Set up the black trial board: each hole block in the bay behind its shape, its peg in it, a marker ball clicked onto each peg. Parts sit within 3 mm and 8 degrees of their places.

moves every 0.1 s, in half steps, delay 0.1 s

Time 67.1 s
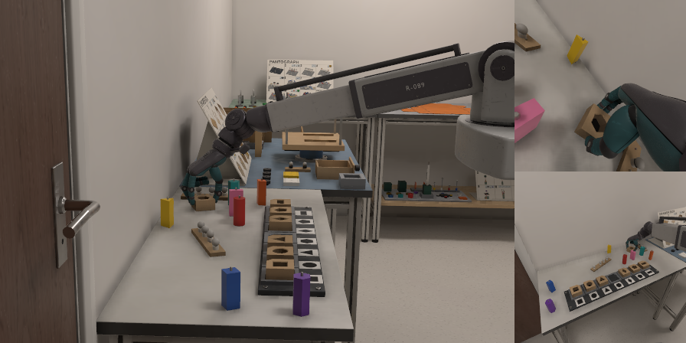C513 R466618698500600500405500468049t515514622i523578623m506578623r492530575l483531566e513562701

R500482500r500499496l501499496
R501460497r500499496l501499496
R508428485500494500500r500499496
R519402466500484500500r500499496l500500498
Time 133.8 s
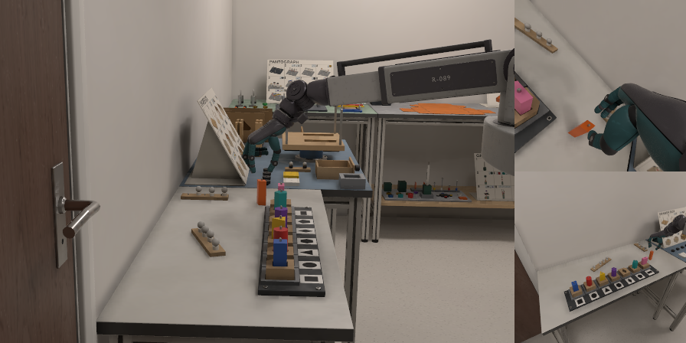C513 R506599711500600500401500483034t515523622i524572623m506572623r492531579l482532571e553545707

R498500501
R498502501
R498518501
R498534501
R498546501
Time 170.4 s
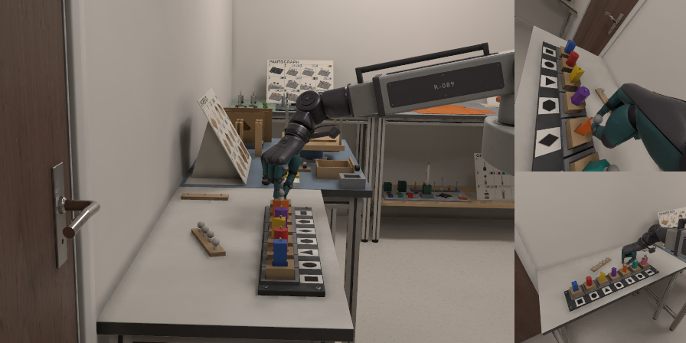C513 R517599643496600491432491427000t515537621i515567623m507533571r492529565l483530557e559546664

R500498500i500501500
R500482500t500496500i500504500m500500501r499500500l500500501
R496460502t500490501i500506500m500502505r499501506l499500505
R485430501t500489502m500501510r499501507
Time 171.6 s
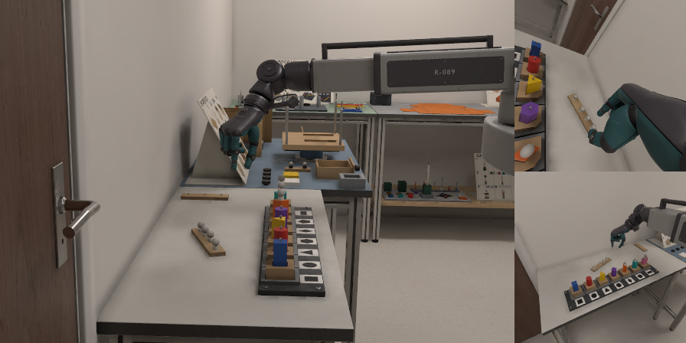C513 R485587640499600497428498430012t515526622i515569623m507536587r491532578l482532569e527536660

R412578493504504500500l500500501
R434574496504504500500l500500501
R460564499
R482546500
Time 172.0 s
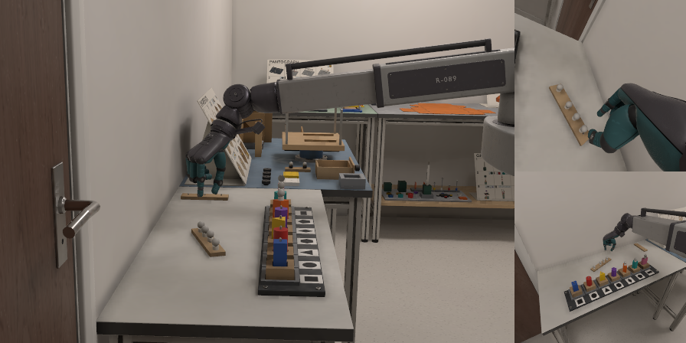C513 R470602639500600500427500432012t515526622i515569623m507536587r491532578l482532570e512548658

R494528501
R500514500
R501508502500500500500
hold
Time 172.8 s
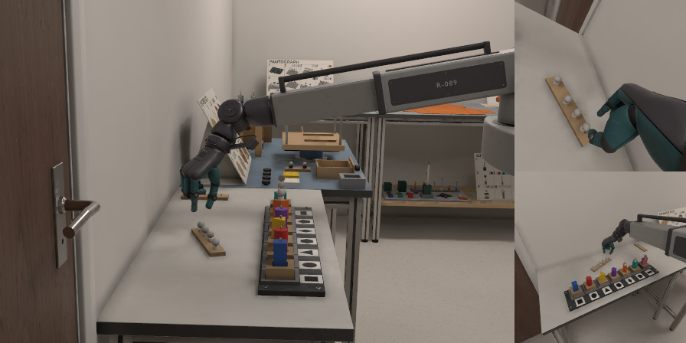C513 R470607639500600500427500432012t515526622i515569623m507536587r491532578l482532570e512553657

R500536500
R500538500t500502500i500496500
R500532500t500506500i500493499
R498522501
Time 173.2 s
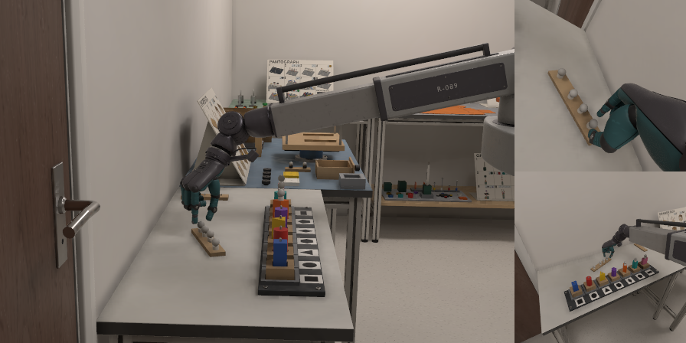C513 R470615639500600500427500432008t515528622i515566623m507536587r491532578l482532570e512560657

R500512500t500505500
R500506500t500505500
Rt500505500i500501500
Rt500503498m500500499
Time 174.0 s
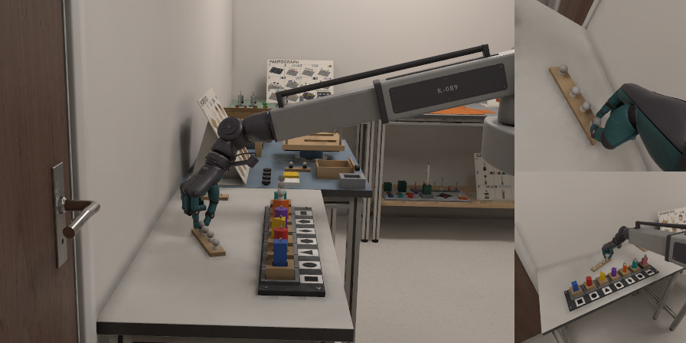C513 R470617639500600500427500432000t515534621i516563622m507534582r492531575l483531566e511561657

Rt500508498i501491498m500498496r500499496l501499496
Ri501491498m500499496r500499496l501499496
R499498503m500499496r500499496l501499496
R499484503t501509497m500499496r500499496l501500497
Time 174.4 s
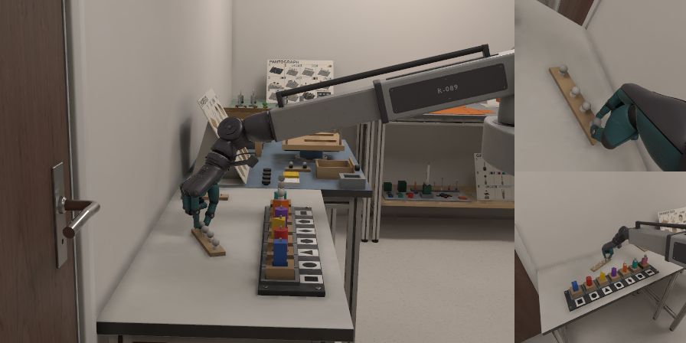C513 R470616639500600500427500432000t515534622i516562622m507533577r492529570l484530561e511561657

R503462501m500499496r500499496
R517428494m500499496r500499496l500501498
R536400487498500501500
R571406477496500502500m500500497r500500496l500501498
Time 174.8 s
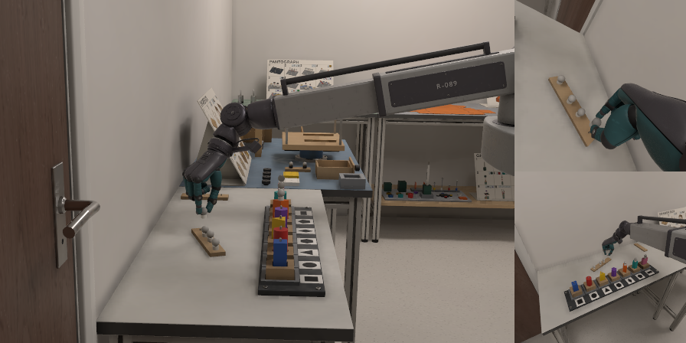C513 R474602637499600500427499432000t515534622i516562622m507532573r492528567l483530558e516548656

R600426468497500504500
R614458461495500504500
R621484460495500503500m500501498r500500497
R619498461495500503500
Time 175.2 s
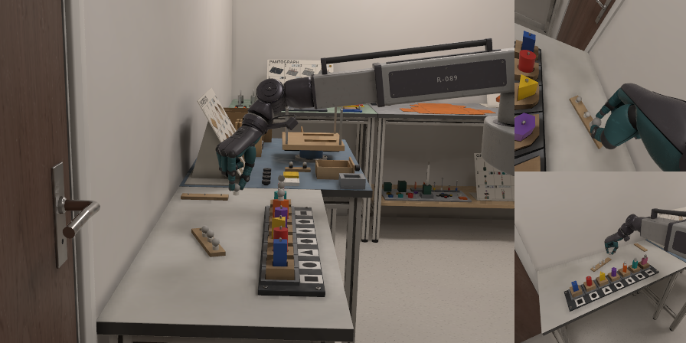C513 R501591628495600496426494433000t515534622i516562622m507532571r492529564l483531556e542540650

R609500463495500503500
R583504474
R552506484497498499500
R523512493
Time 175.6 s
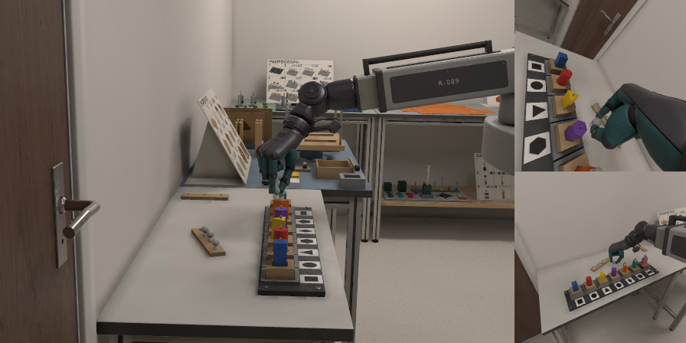C513 R516592623494600494427491432000t515534622i516562622m507533570r492529564l483531556e561540645

R506516499
R498514501
hold
R498502501
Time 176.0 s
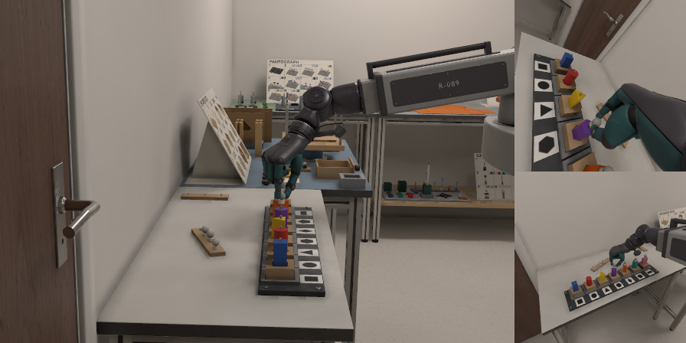C513 R517594622494600494427492432000t515534622i516562622m507533570r492529564l483531556e561542645

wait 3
R498502501502500499500
R497504499503500496500
R497508499
R498510501
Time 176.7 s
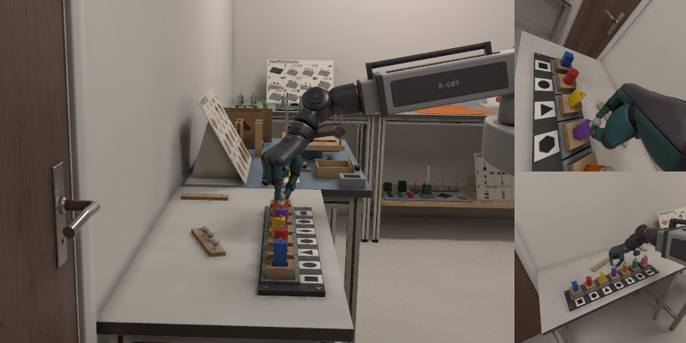C513 R517595622496600495427494432000t515534622i516562622m507533570r492529564l483531556e560543645

R499510503
R499510503t502509497
hold
hold
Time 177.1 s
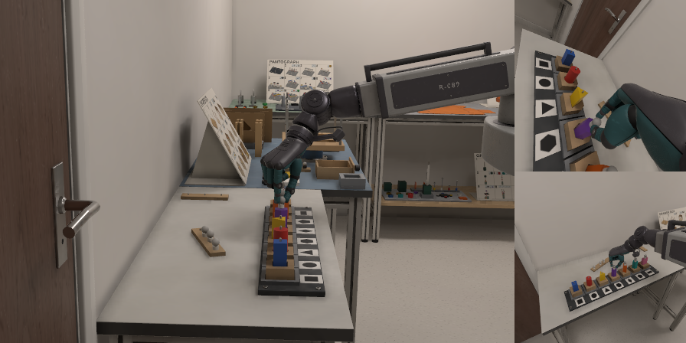C513 R517597622496600495427494432000t515534622i516562622m507533570r492529564l483531556e560544645

hold
R498504501t502512496i502488497m500500501r499501499l501500502
R498506501t503523490i504477492m500500503r499501500l501500503
R498508501t505534483i507465485m500500502
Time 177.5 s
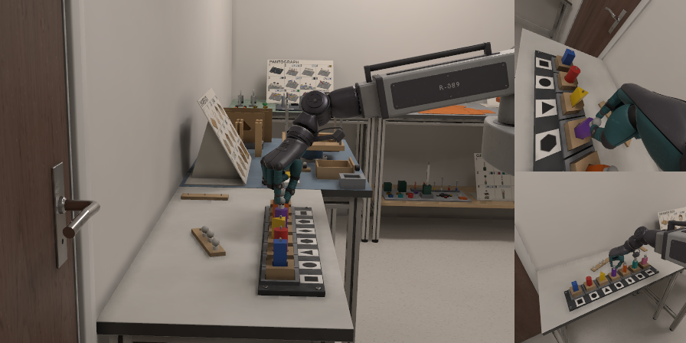C513 R516597622496600495427494432000t515534622i516562622m507533571r492529565l483531557e560544645

R500512500t505535482i507465484m500499500r500500499l500500501
R500516500m500500498r500500498
R498518501
Rt506533482r500500498l501500500
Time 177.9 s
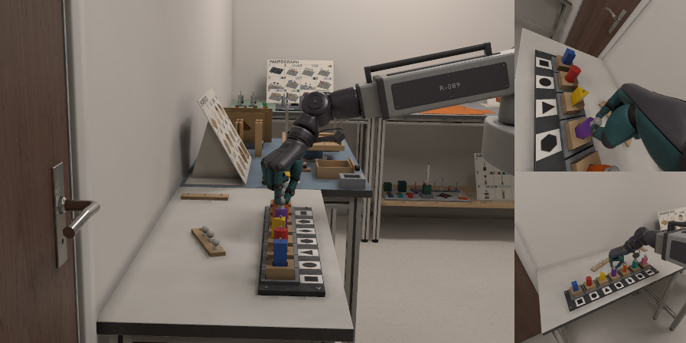C513 R517598622495600495427493432000t515536621i516562622m507533571r492529565l483531557e560545645

Rt505534481
hold
hold
R498510501t502518492i503481494r500500499
R498504501t500499500i500499500r500500501l500500501
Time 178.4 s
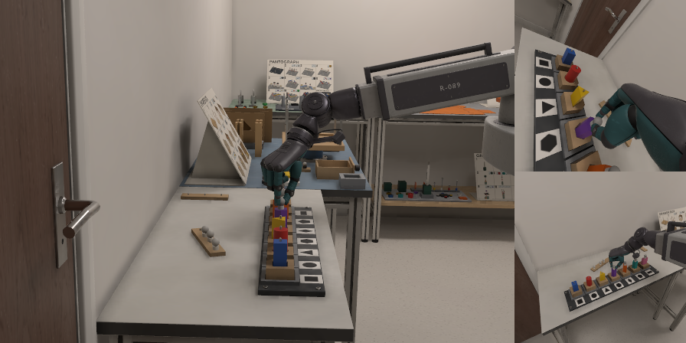C513 R517598622495600495427493432000t515536621i516562622m507533570r492529564l483531557e560545645

R498502501i500501500r499500500l500500501
Rt500499500r499500500l500501500
R500502500r500500499l500500499
R500498500t500499500i500501500
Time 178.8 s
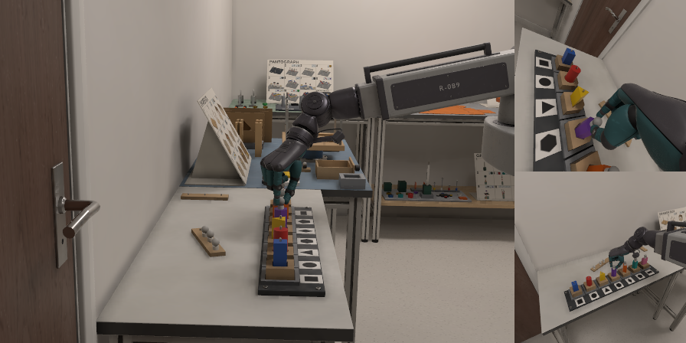C513 R517598622496600495427494432000t515534621i516564623m507533570r492529565l482531557e560545645

R498480501t501495500i500504500m500500501r501500500l501500501
R496462502t501491500i500507500m500502505r500500505l500500507
R495452503t500493500i499505500m500501510r499501510l500500505
R484456503m500500509l500501507
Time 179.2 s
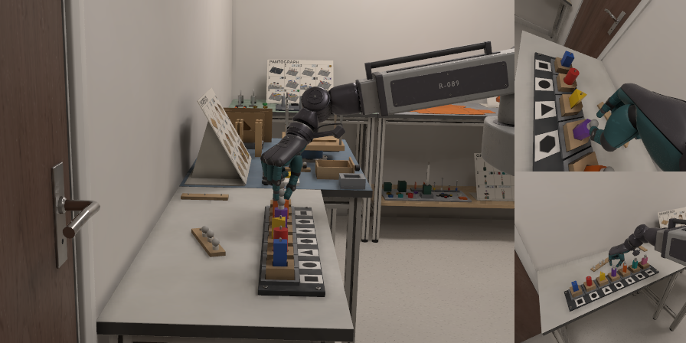C513 R516592622496600495427494432009t515527622i516569623m507534573r492529568l483531560e560539645

R453474509502500499500i500499500m499502509r499502506l500501509
R421494516m499502507r500502504
R391510519503500496500r500501503l500500504
R373524523505502496500m500501503l500501502
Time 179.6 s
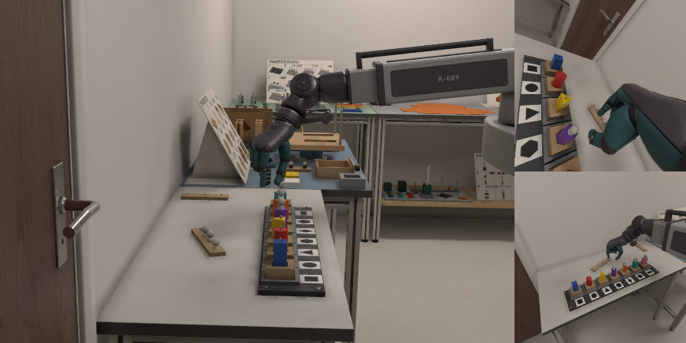C513 R501588625498600497427496432012t515525622i515569623m506535585r492531577l482532569e544537647

R370542525l500501502
R380556522504500498500
R411562518
R443558512
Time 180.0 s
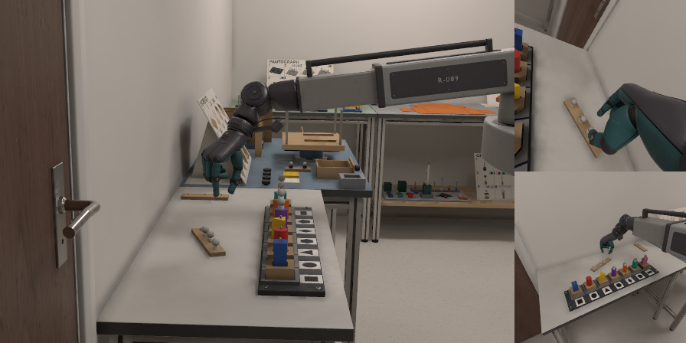C513 R476599629500600499427500432012t515525622i515569623m506536586r491531578l482532570e518546650

R474544506501502502500
R493526503
R503514501
R501508502
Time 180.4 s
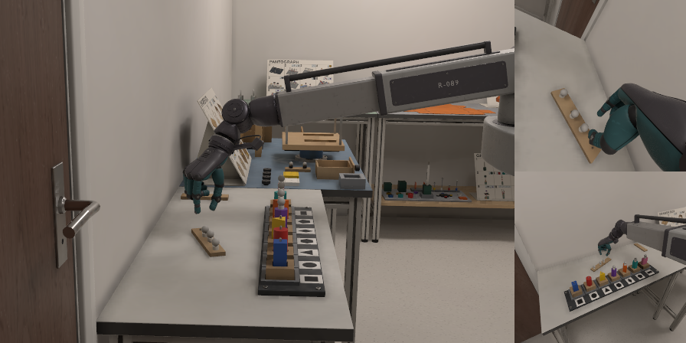C513 R472606630500600500426500432012t515525622i515569623m506536586r491531578l482532570e515552650

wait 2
R500500500
hold
R500502500
R498512501
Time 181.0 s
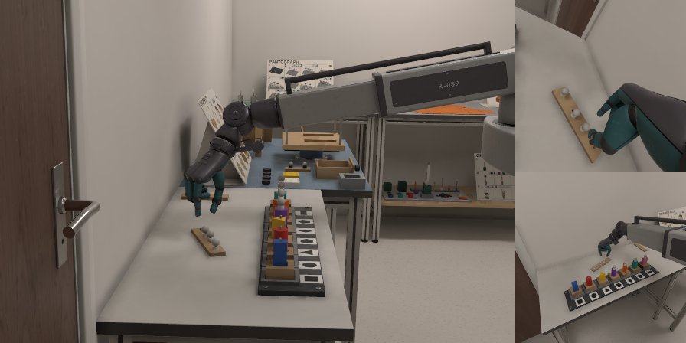C513 R473606630500600500426500433012t515525622i515569623m506536586r491531578l482532570e515552650

R498526501
R498536501
R500538500t500501500i499502500
R500530500t500504500i499499500
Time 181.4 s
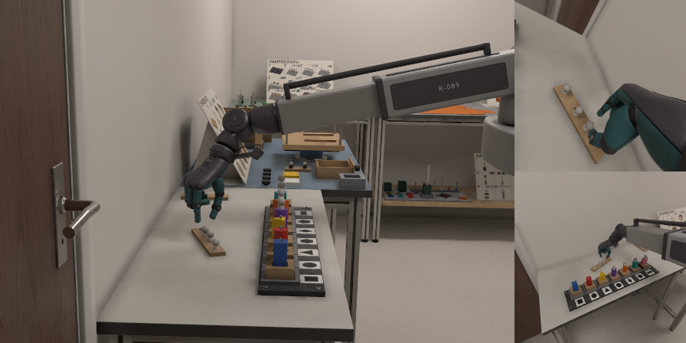C513 R472613630500600500426500433012t515525621i515570623m506536586r491531578l482532570e515558650

R501520502
R501512502t500504500i500498500
R498506501t500503500i500498500
R498504501t500503500i500498500
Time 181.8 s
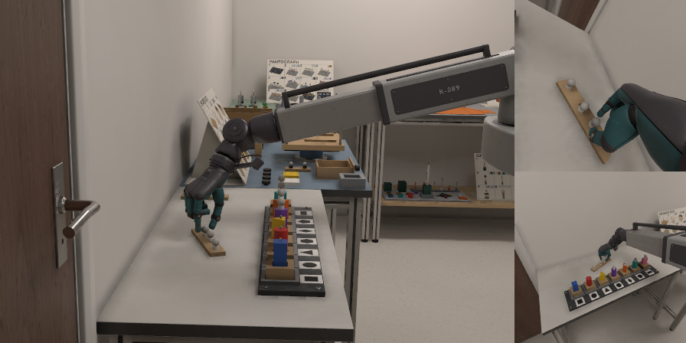C513 R472616630500600500426500433008t515530621i515568623m506536587r491531578l482532570e515561650

Rt500503500i500498500
Rt500503501i501497500
Rt500503501i501497500
Rt500504500i501496499
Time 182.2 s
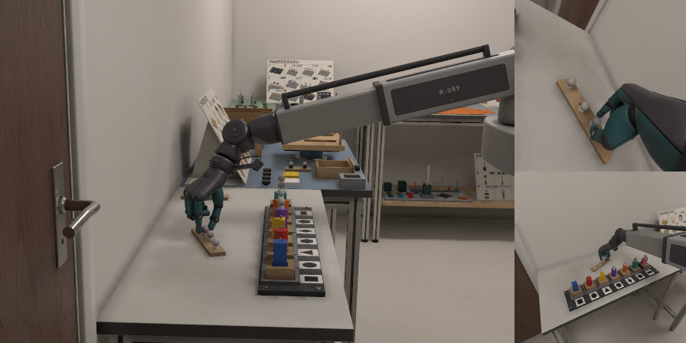C513 R472617630500600500426500433002t515533622i516565623m506536587r491531578l482532570e515561650

Rt500505499i500495499
Rt500503499i500497500
Rt501507497i501493499m500499497r500499497l501499498
R500496500t501509496i501491498m500498496r500499496l501499496
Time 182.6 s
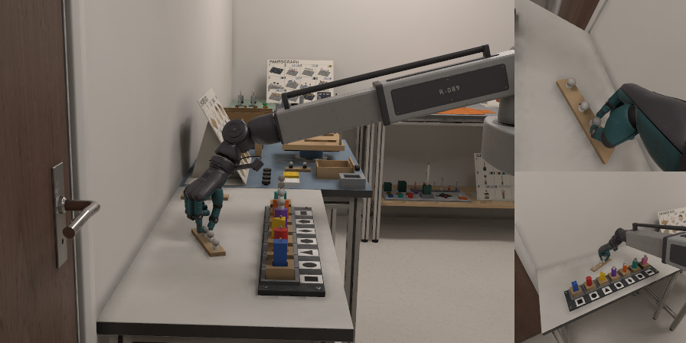C513 R472617630500600500426500433000t515535622i516564623m506536586r492531578l482532570e515561650

R500480500t501509497i501490498m500498496r500499496l502499496
R502460499m500498496r500499496l502499496
R516428492m500498496r500499496l502500496
R533402480m500499496r500499496l501499496
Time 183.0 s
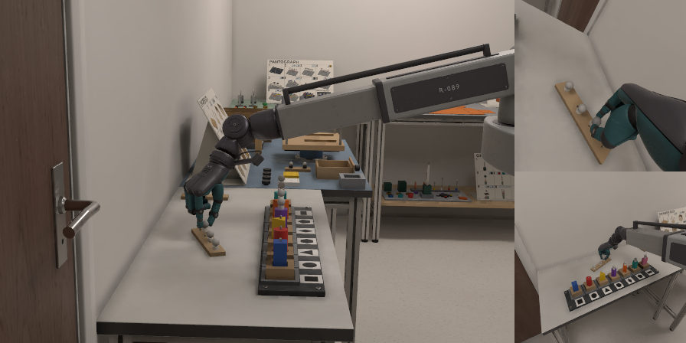C513 R474608629499600500426500433000t515534622i516563622m506533581r492530573l484531564e516553649

R563406461t501510497m501499496r500499496l501499496
R590428443m501499496r500499496l500499497
R605460432499498498500m500499496r500499496
R609484430m500499496r500499496l500501498
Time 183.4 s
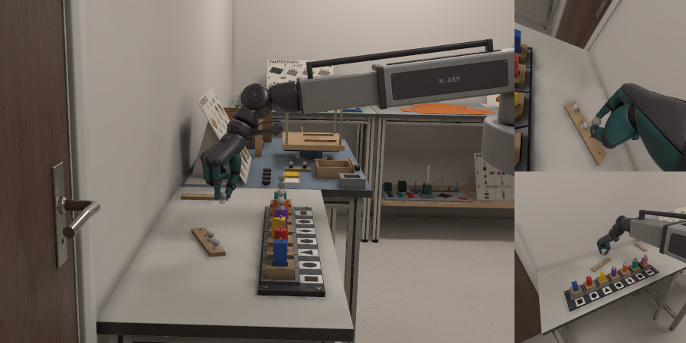C513 R492592618499600500426499432000t515534622i516563622m507532576r492528569l484530560e535539639

R606498434m500500496r500499496
R599502437
R575504453m500500497r500500497l500501499
R546506471
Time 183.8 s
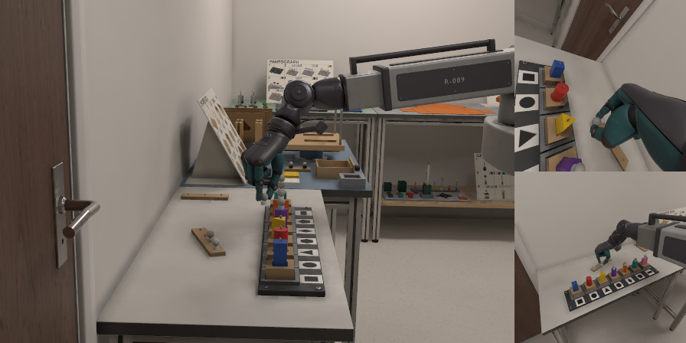C513 R512592605499600500426500432000t515534622i516563622m507532572r492528566l483531557e555538629

R521512488
R505516497
R498512501m500501499r500501498
R498506501
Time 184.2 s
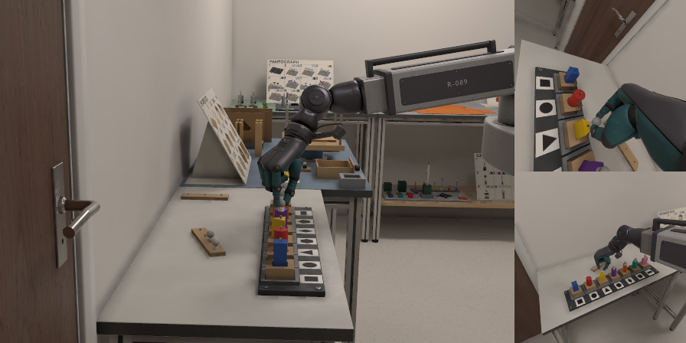C513 R515594603500600500427500432000t515534622i516563622m507532570r492528565l483531557e557540627

hold
hold
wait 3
R497500504
hold
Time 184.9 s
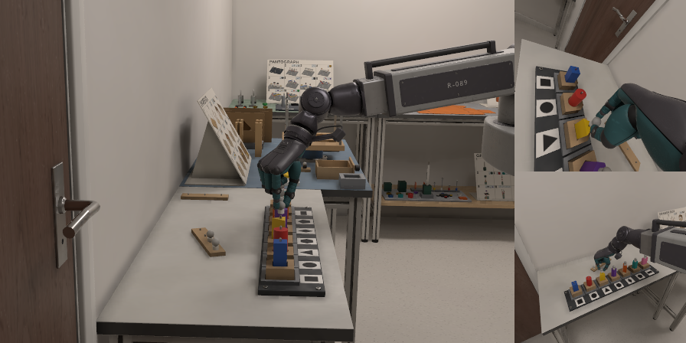C513 R515595603500600500427500432000t515534622i516563622m507533570r492529564l483531556e557541627

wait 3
R499502503
R497506504
R497510504
R499510503
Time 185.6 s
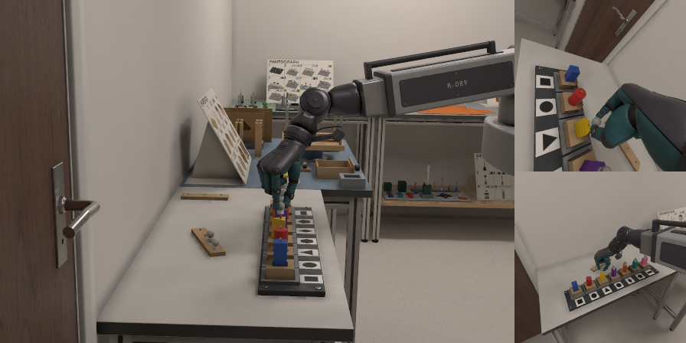C513 R515595603500600500427500432000t515534622i516563622m507533570r492529564l483531556e557542628

R500510500
R500510500
hold
R498500501
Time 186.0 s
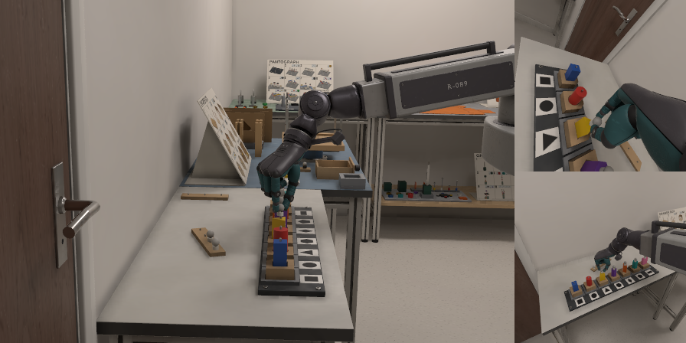C513 R515596603500600500427500432000t515535622i516563622m507533570r492529564l483531556e557542628

hold
hold
hold
hold
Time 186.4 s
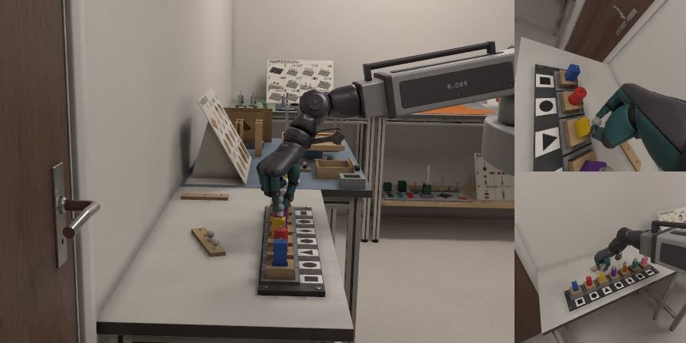C513 R515596603500600500427500432000t515534622i516563622m507533570r492529564l483531556e557542628

hold
R501502502
R501498502
R500496500501500502500
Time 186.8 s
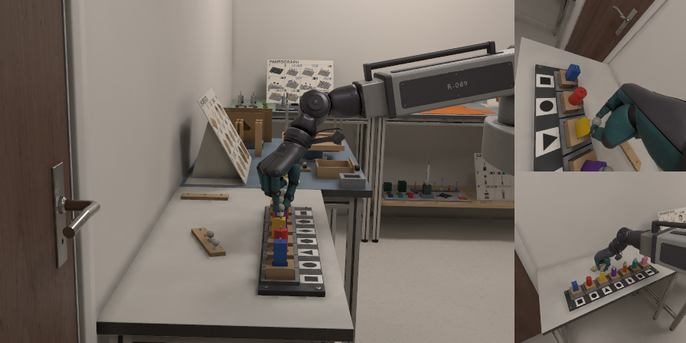C513 R515596603500600500427500432000t515534622i516563622m507533570r492529564l483531556e557542628

R502496499503500505500
R504500498503500507500
R502506499
R500510500
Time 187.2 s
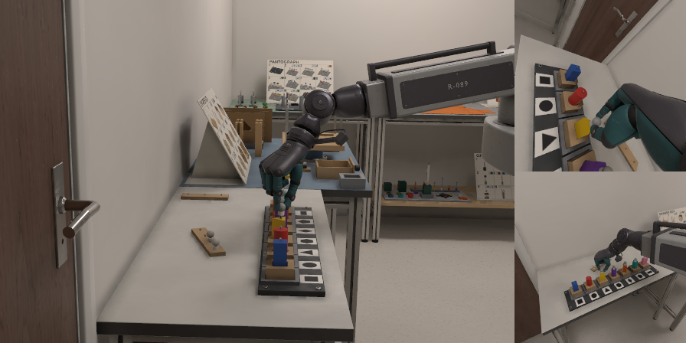C513 R516596603496600502427498432000t515534622i516563622m507533570r492529564l483531556e560542626

R498512501
R499510503
R499504503
hold
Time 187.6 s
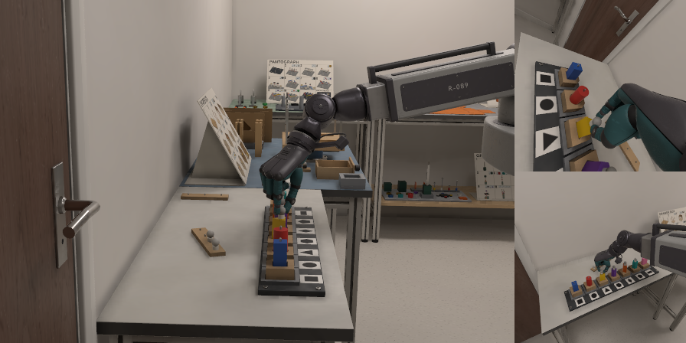C513 R516598603496600502427498432000t515535622i516563622m507533570r492529564l483531556e560543627

hold
R498504501t502513495i502488497m500500501l501500502
R498506501t503524489i504477492m500500503r499501500l501500503
R498510501t505534481i507465484
R499512503t505534481i507464484m500500501r499500499l500500501
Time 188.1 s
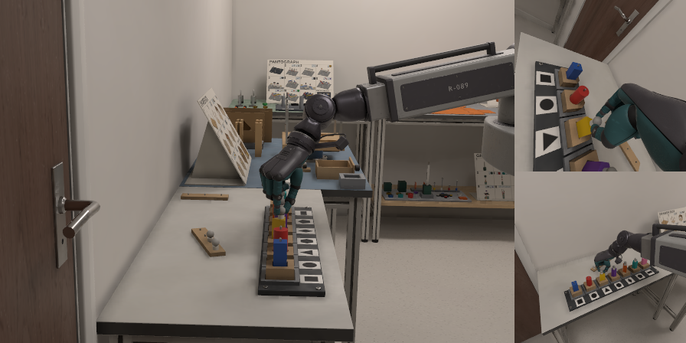C513 R516598603496600502427498432000t515536621i516562622m507533572r492529565l483531558e560544626

R499516503m500500498r500500498
R498518501r500500497
Rt506532482i507463483l501500500
hold
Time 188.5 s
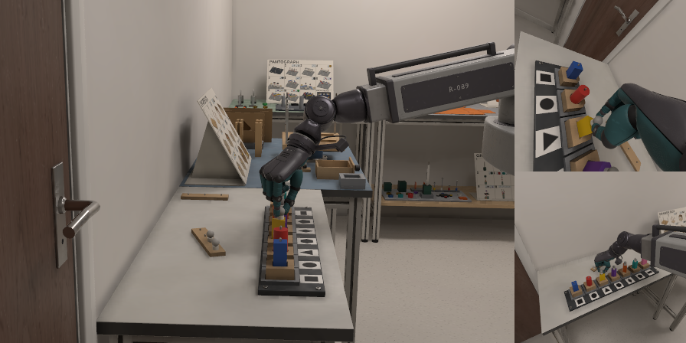C513 R516599603496600501427498432000t514537621i516563622m507533570r492529564l483531557e559544626

hold
R498508501t503517492i503481494r500500499
R498504501t499500500i499500500r500500501l500500501
R500502500t500499500i500501500r499500500
R501502502r499500500
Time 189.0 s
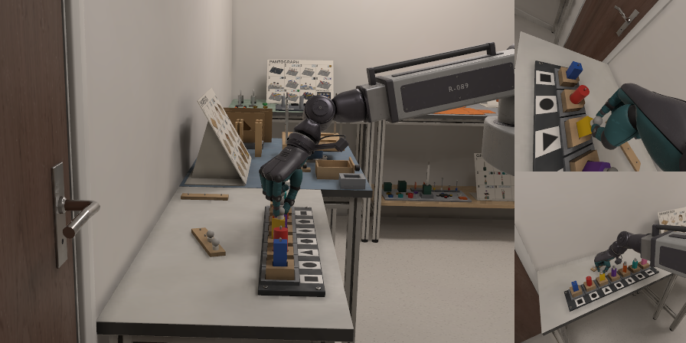C513 R516598603496600502427498432000t514535621i515565623m507533570r492529565l483531557e560544626

Ri501500500r500500499
R498496501t500499500i500501500
R498480501t501495500i500505500m500500501r501500500
R498462501t501490500i499507500m500502505r500500503l500500502
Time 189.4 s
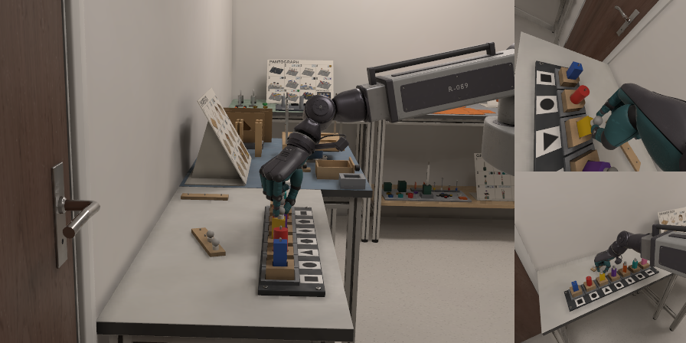C513 R516596603496600502427498432003t514532621i516568623m507533571r493529565l483531558e560543626

R494452505500502500500m499502510r500499506l500499506
R486456509500508500500t500495501i499502500m499500509r499502509l500501510
R459474520499522498500i500499500m499501509r499502507l500501506
R429492532499538498500i500498500r499502505l500501503
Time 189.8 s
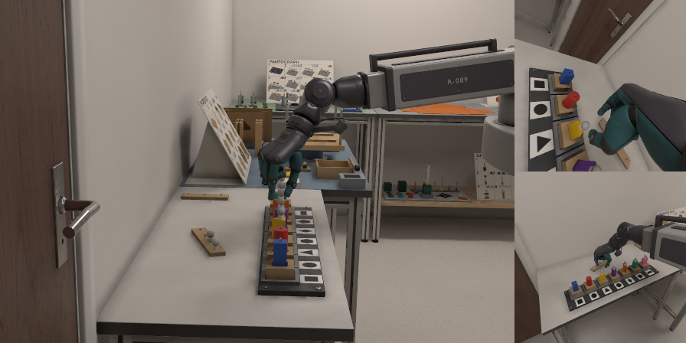C513 R512588605497600502421499438013t515525622i515572623m506534581r492530574l482531566e557536627

R402510545499554498500i500498500m500502504r500501503l500501502
R386522554497564499500m500501503r500501503l500501502
R383540556497566499500m500501502l500501504
R392556552497562499500m500501502
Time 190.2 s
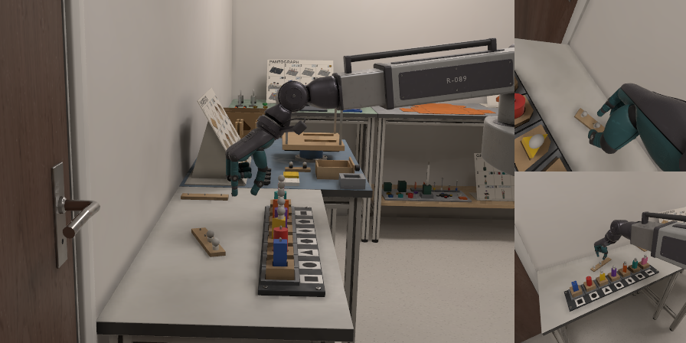C513 R486594617501600500401501484012t515525622i515570623m506536586r492531578l482533569e540540627

R418562537498548501500
R448560525501530502500
R475544512502514504500l500500501
R494528505
